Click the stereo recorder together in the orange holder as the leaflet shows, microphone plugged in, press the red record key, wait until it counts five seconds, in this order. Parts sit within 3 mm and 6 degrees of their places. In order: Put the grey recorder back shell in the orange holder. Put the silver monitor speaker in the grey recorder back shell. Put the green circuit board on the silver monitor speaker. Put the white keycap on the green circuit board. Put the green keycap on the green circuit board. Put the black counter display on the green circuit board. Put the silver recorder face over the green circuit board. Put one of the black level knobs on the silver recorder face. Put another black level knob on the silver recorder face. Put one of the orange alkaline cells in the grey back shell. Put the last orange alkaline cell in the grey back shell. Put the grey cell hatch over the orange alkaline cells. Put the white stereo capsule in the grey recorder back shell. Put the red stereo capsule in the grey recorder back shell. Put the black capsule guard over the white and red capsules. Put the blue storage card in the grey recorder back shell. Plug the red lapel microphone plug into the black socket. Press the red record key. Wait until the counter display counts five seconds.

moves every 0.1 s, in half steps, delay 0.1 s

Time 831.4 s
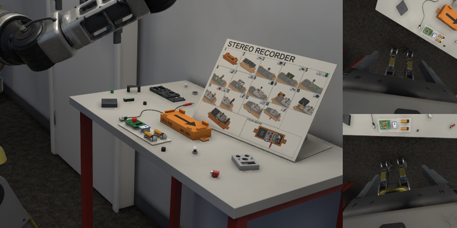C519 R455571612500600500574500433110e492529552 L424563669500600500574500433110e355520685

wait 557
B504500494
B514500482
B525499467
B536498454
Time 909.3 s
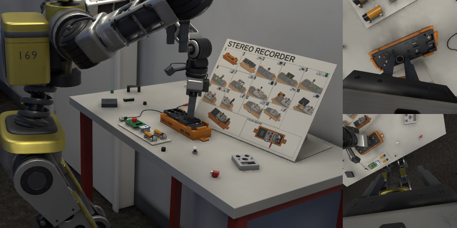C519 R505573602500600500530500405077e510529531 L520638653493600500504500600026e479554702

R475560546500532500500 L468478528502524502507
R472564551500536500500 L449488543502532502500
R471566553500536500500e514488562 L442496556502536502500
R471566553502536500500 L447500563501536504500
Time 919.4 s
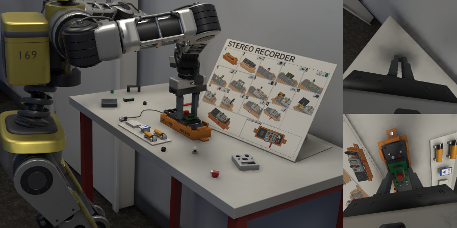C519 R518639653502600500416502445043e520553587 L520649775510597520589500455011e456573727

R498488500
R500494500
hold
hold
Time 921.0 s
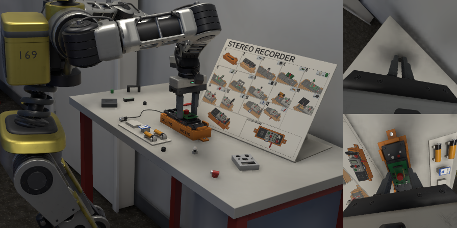C519 R518639652502600501416502445043e521553587 L520649775510597520589500455011e456573727

R500510500
R500512500
R500514500
R500518500500500502500
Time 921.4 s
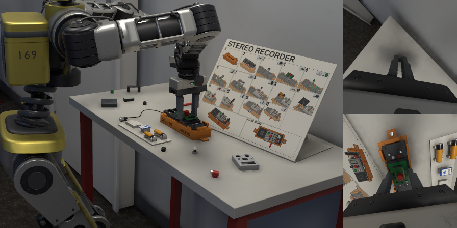C519 R518639652503600501416503445043e521553587 L520649775510597520589500455011e456573727

R498522500
R498524500
hold
hold
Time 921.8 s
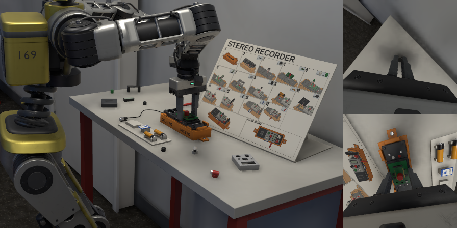C519 R518639653504600502416504445043e520553587 L520648775511597520589500455011e456573727

R498514500
R498506500 L502502500
R498504500
hold
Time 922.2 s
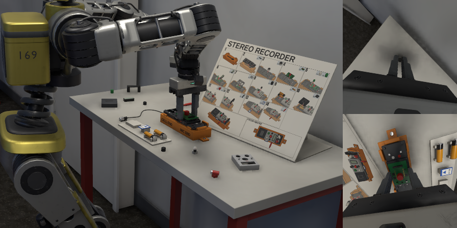C519 R518639652502600501416502445043e521553587 L520649775510597520589500455011e456573728

hold
R498498500
R498492500
R500486500
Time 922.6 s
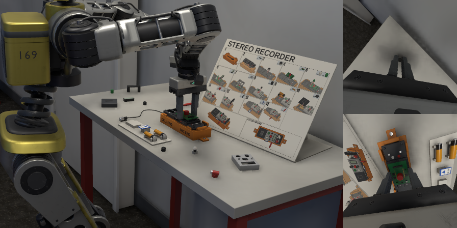C519 R517639652502600501416502445043e521553587 L520649775510597520589500455011e456573728

R500486500
hold
hold
R502500500
hold
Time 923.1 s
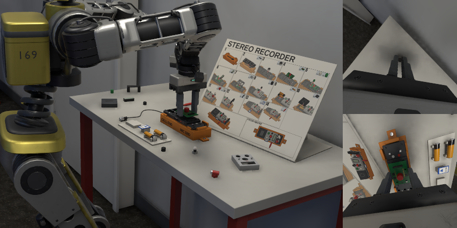C519 R517636652502600501416502445043e521552586 L520649775510597520589500455011e456573728

hold
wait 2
R500502500
R500504500
R500506500
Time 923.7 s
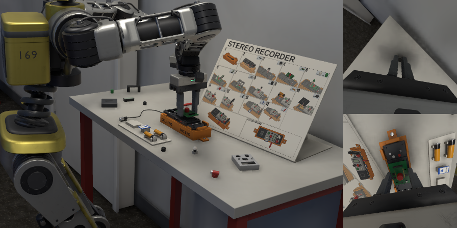C519 R518637652502600501416502445043e521552586 L520649775510597520589500455011e456573728

R500506500
R500506500
R500508500
R500510500
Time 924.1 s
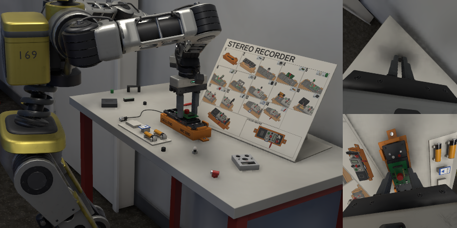C519 R518638652502600501416502445043e521553587 L520649775510597520589500455011e456573728

R500510500
R500510500
R500514500
R500514500
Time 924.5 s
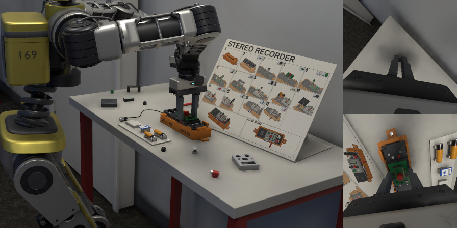C519 R518639652502600501416502445043e521554587 L520649775510597520589500455011e456573728

R500518500
R500522500
R500524500
R500526500
R500524500
R500514500
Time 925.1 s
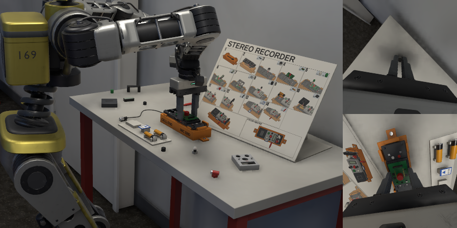C519 R518639652501600500416501445043e521554587 L520648775511597520589500455011e456573727

R500506500
R500504500
hold
hold
R500500500500500500500
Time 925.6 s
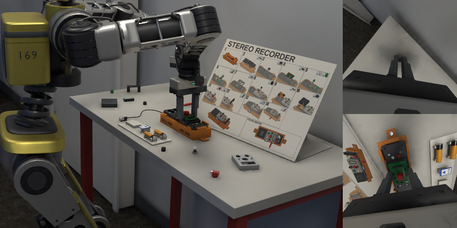C519 R518639652501600500416501445043e521554587 L520649775510597520589500455011e456573728

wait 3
R500500500500500500510
R500500500500500500508
hold
hold
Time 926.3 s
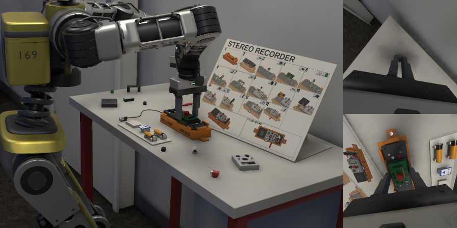C519 R517639652501600500416501445051e521554587 L520649775510597520589500455011e456573728

R500496500 L500496500
R500488500 L498486500
R500480500 L498470498502502500500
R500474500 L500454492500508500500
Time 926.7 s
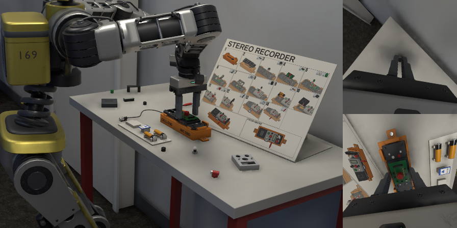C519 R518637652501600501416501445051e521552586 L520645775511597521589500455011e454571729

R503472494500502500500 L499448473500516502500
R510472482500504500500 L495458440500522500500
R524476462500508500525 L493470409500524500500
R539486436500512500500 L491480398500526500500
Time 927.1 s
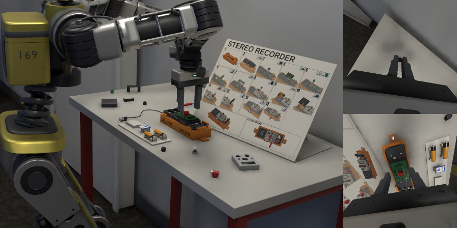C519 R519631650502600501415502447052e521550584 L519637765513597519583500444011e448564733

R549496418500514500500 L494488395498526502500
R551502414500514500500 L494490395498526502500
R551504414498512502500 L494490395500526500500
R551506414498512502500e502498429 L492490396500526500500e496482499
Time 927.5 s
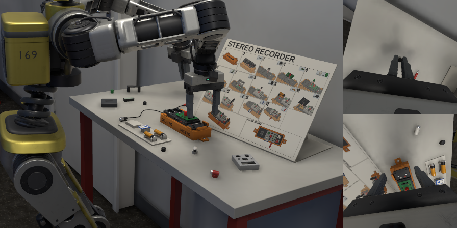C519 R530631632501600501410502456076e524548568 L518633742516597516570500428011e440559736

R553510417500514500500e497498430 L492490395498526502500
R553514417500514500500 L494490395498526502500
R551518416500514502500 L494490397500526500500
R549520416500514502500 L494490397500526500500
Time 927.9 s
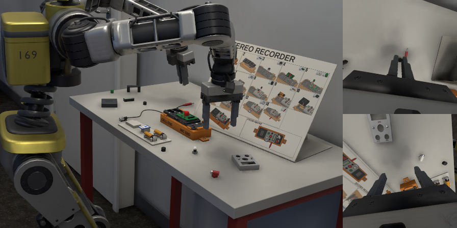C519 R543634611500600500406500467076e523549548 L516631716519597512552501415011e441555735

R549522418498512500500 L494490395498526500500
R547522426498512500500 L494492395500526500500
R539520434500512500500 L492492395500526502500e541484477
R533518445500510500500 L492494396500526502500e546484472
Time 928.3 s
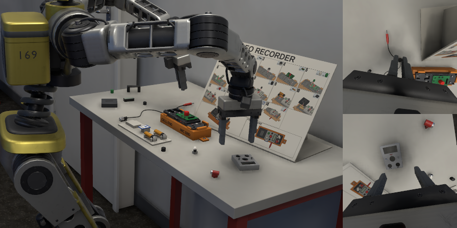C519 R552638596500600500403500475076e521552539 L514629696521597509536501407011e447554733

R527514458500506500500e493522474 L492496396498526500500e549490469
R518508473500504500500 L492498395498526500500
R510506482 L494500395500526500500
L493502399500526500500
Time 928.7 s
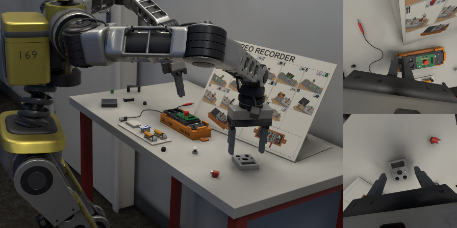C519 R557640587500600500402500479076e520556533 L512628670522597504515501401011e461551723

L493508413498522500500
L495518442498516500500
L498520469500510500500
L500514490500506500500
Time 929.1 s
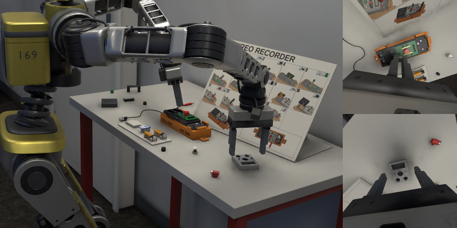C519 R557641587500600500402500479076e520556533 L511631656523597501502500400011e468552717

hold
hold
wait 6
L500502498
L502506498500498500500
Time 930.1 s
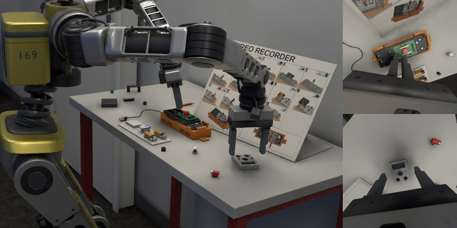C519 R557640587500600500402500479076e520556533 L511632656523597500501500400011e469553716

L502512498
L500514500
L500512500
L500510500
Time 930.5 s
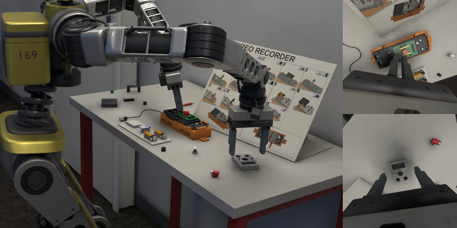C519 R557640587500600500402500479076e520556533 L512634656523597501502500400011e469555716

L500510500
L500510500
L500510500
L500514500
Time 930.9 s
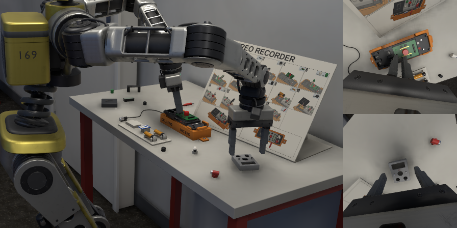C519 R556640587500600500402500479076e520556533 L512635655523597501502500400011e470556716

L500518500
L500522500
L500526500
L498528502
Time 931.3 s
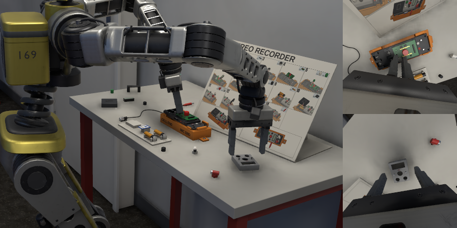C519 R556640587500600500402500479076e520556533 L512636655524597501502501400011e470556715

L498530502
L498528502
L498518502
L498510502
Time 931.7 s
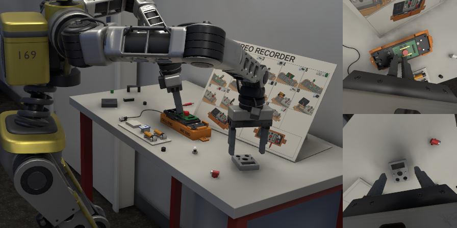C519 R556640587500600500402500479076e520556533 L512636655524597501501501400011e470556715

L498508500
hold
hold
hold
L498500500
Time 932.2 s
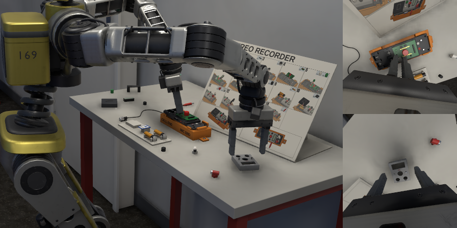C519 R557640587500600500402500479076e520556533 L512636655523597501502500400011e470556715

L498492500
L498486500
L500486502
hold
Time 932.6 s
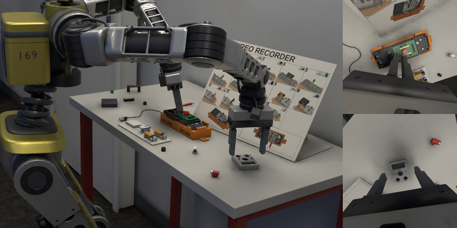C519 R557640587500600500402500479076e520556533 L511633656523597501502500400011e469555716

L500498500
hold
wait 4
L502502498500502500500
L502506498
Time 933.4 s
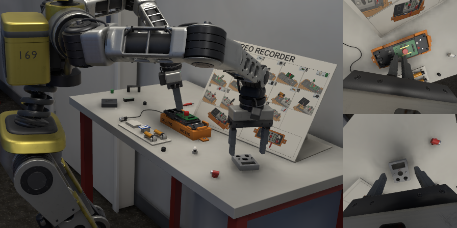C519 R557640587500600500402500479076e520556533 L512633655523597500501500400011e469554716

L502508500
L500508500
L500508500
L500508500e503500496
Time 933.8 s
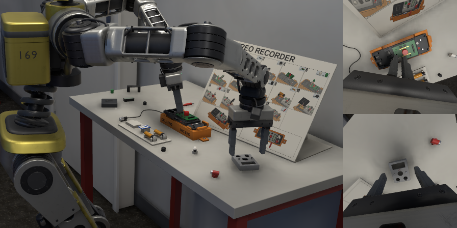C519 R557640587500600500402500479076e520556533 L512635655523597500501500400011e470555716

L500510500e503496496
L500510500e502504498
L500512500e502508498
L500516500
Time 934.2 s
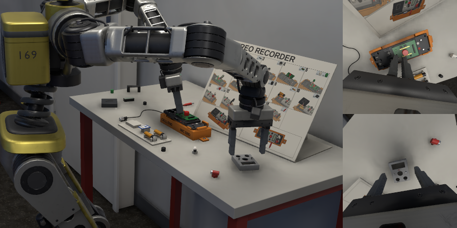C519 R556640587500600500402500479076e520556533 L512636655523597501501500400011e470555715

L500520500
R502500500 L500524500
L500528500
L500532500
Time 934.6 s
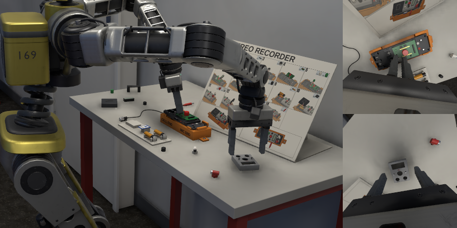C519 R556640587500600500402500479076e520556533 L512636655524597501501501400011e470555715

hold
hold
L498522500
L498512500
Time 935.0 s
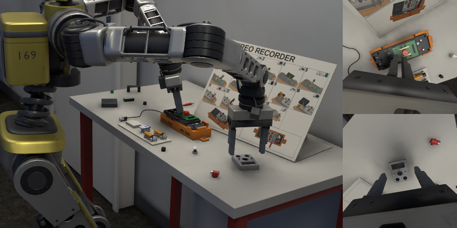C519 R556640587500600500402500479076e520556533 L512636655524597501501501400011e470555715

L498510500
hold
hold
hold
L498500500
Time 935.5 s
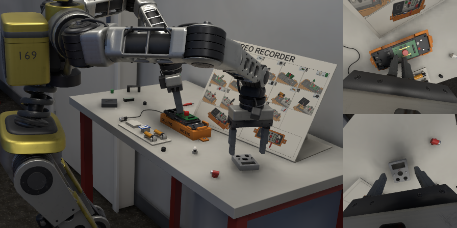C519 R557640587500600500402500479076e520556533 L512636655523597501501501400011e470555715

L498494500
L500488500
L500486500
hold
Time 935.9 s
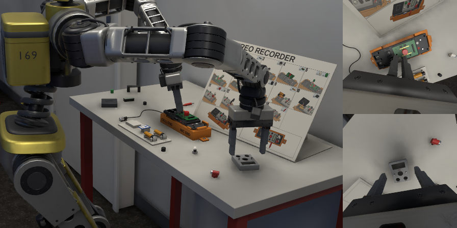C519 R557640587500600500402500479076e520556533 L512634655523597500501500400011e470554715

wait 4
L500500500
hold
hold
L502502500
L502504500498500500500
L500506500
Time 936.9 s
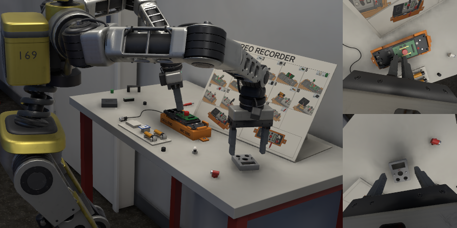C519 R557640587500600500402500479076e520556533 L512634655523597500501500400011e469554716

L500508502
L500508500
L500510500
L500510500
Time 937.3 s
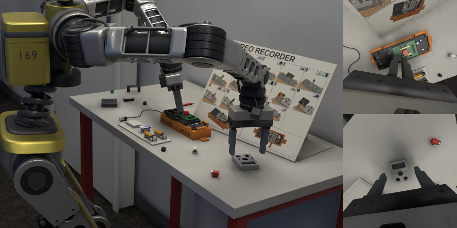C519 R557640587500600500402500479076e520556533 L512635655523597500501499400011e469555716

L500510500
L500514500
L500518500
L500522500
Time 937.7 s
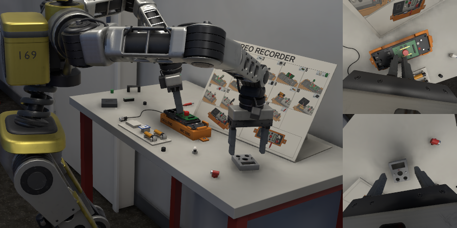C519 R556640587500600500402500479076e520556533 L512636656523597500501500400011e469556716

L500526500
L500530500
L500528500
hold
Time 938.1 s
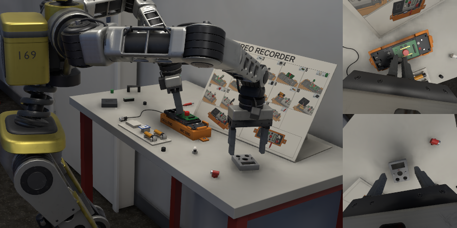C519 R556640587500600500402500479076e520556533 L512636655524597500501500400011e470556716

hold
L498516500
L498506500
L498502500
hold
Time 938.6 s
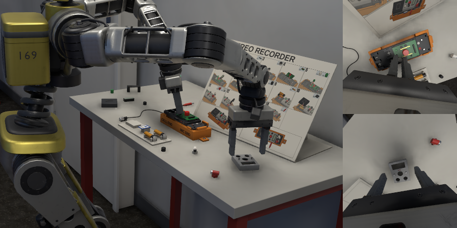C519 R557641587500600500402500479076e520556533 L512636655523597500501499400011e470556716

L500504500
hold
L500502500
L500496500
L500488500
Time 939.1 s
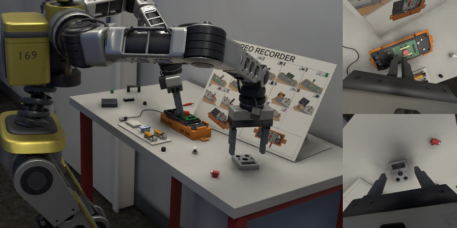C519 R557640587500600500402500479076e520556533 L512636655523597500501499400011e470556716

L500484500
L500486500
hold
hold
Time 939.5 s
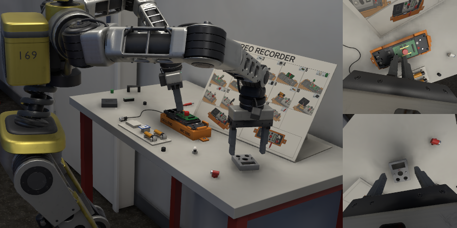C519 R557640587500600500402500479076e520556533 L512633655523597499501499400011e469554716

hold
L500500500
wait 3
L500502500
L500504500502498500500
L500508500
L500508500
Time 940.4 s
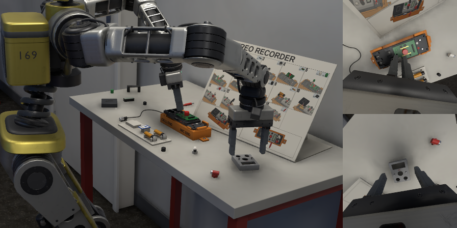C519 R557640587500600500402500479076e520556533 L512634655523597500502500400011e470555716

L500508500
L500510500
L500510500
L500508500
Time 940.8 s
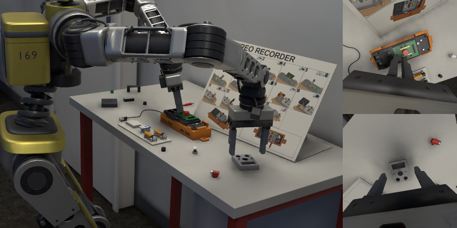C519 R557640587500600500402500479076e520556533 L512636655523597501502500400011e470556715

L500508500
L500512500
L500514500
L500518500
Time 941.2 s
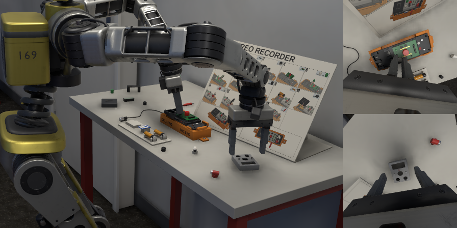C519 R557640587500600500402500479076e520556533 L512636655523597501502500400011e470556715

L500522500
L500526500
L500530500
L500532500
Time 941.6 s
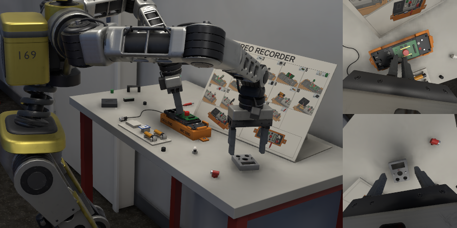C519 R556640587500600500402500479076e520556533 L512636655524597501502501400011e470556715

L500534500
L500532500
L500518500e502502498
L500506500e500492500
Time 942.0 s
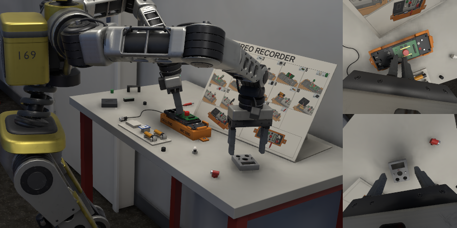C519 R556640587500600500402500479076e520556533 L512636655524597501502501400011e470556715

L500504500e500496500
L500504500500500500500
hold
hold
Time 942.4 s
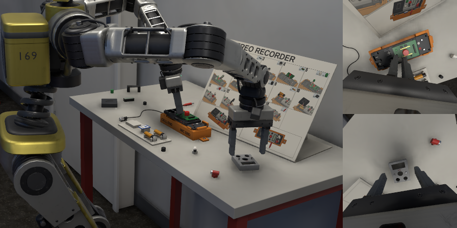C519 R557640587500600500402500479076e520556533 L512636655523597501502500400011e470555715

L502500500
L504496501
L504498501
L502504500
